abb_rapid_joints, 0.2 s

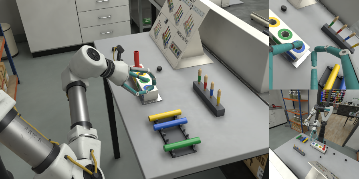R joints 24 34 -51 127 -6 -87 151, 603 -150 87, 79 -6 -60, -7 -100 1, 22, tips 0 -38 200, 6 4 200, -6 3 200. Torso joints 427. Base. Camera 41 -855 679, 47 68 -56, 80 -60 -6
MoveAbsJ [24.2,34.2,-51.4,127.4,-6.1,-86.8,151.1], vmax, fine, tool0;
g_MoveTo 22.0;
Set_thumb [0.0,-38.4,200.1];
Set_index [6.3,3.6,199.8];
Set_middle [-5.6,3.1,199.6];
Set_torso [427.0];
Set_base [0.0,0.0,0.0];

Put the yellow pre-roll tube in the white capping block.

MoveAbsJ [21.0,33.7,-42.6,128.9,-1.9,-98.3,153.1], vmax, fine, tool0;
g_MoveTo 21.7;
Set_thumb [0.0,-38.1,200.0];
Set_index [6.1,4.4,199.4];
Set_middle [-4.5,3.8,199.4];
